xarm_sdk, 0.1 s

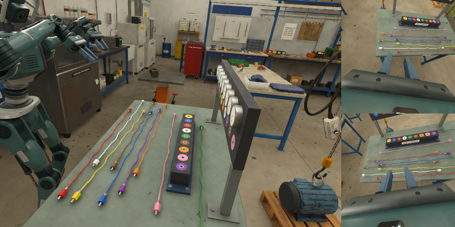R 465 -209 379, 74 -10 -66, -14 -99 -1, 32. L 460 162 380, 64 -39 -66, -52 -86 1, 32. Base. Camera 679 -1193 562, 16 89 -42, 99 -14 7
right.set_servo_cartesian([465.3, -208.8, 379.2, -178.9, -48.7, -9.1])
right.set_gripper_position(246)
left.set_servo_cartesian([460.2, 161.9, 380.3, 179.5, -48.5, -30.8])
left.set_gripper_position(250)
base.move(0.0, 0.0, 0.0)

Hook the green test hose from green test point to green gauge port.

right.set_servo_cartesian([466.0, -209.2, 379.0, -178.9, -48.6, -9.1])
left.set_servo_cartesian([460.9, 161.5, 380.2, 179.5, -48.5, -30.8])
base.move(11.4, -6.4, -0.5)
